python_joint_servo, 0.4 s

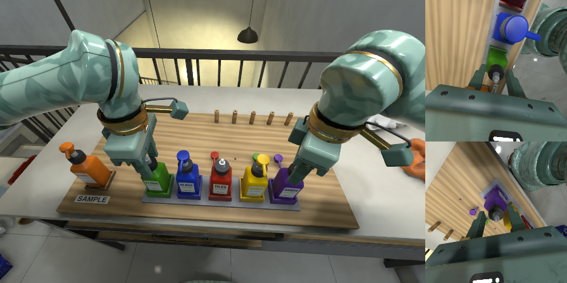R joints 88 44 -63 133 -141 140 152, 382 -171 151, 0 0 -100, -87 49 0, 48. L joints 93 41 -71 130 142 -132 -132, 388 148 148, 0 0 -100, -100 -3 0, 44. Torso joints 236. Base. Head 2 50. Camera 188 3 465, 64 2 -77, 4 -100 0
right.servo_j([1.530, 0.770, -1.104, 2.313, -2.465, 2.447, 2.651])
right.gripper.move(0.048)
left.servo_j([1.630, 0.713, -1.238, 2.265, 2.470, -2.305, -2.301])
left.gripper.move(0.044)
torso.move(0.236)
base.move(0.000, 0.000, 0.000)
head.move(0.036, 0.874)

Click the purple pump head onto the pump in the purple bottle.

right.servo_j([1.724, 0.780, -1.169, 2.251, -2.282, 2.391, 2.103])
left.servo_j([1.806, 0.751, -1.427, 2.272, 2.373, -2.066, -1.521])
